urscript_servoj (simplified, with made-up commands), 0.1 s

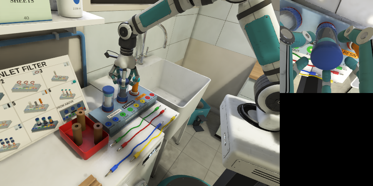R joints 8 34 93 0 53 132, 632 -81 166, 0 -1 -100, -76 -65 1, 71, tips 0 -43 146, 41 -13 146, 26 35 146, -25 35 146, -41 -13 146. Torso joints 746. Base. Camera 350 576 599, 23 -79 -57, -92 -36 14
servoj([0.1397, 0.5974, 1.6247, -0.0084, 0.9196, 2.3045])
rq_move(141)
set_thumb([0.000, -0.043, 0.146])
set_index([0.041, -0.013, 0.146])
set_middle([0.026, 0.035, 0.146])
set_ring([-0.025, 0.035, 0.146])
set_little([-0.041, -0.013, 0.146])
set_torso([0.746])
set_base([0.000, 0.000, 0.0000])

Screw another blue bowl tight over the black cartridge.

servoj([0.1405, 0.5988, 1.6221, -0.0059, 0.9215, 1.8446])
set_middle([0.026, 0.036, 0.146])
set_ring([-0.026, 0.036, 0.146])
set_little([-0.042, -0.013, 0.146])
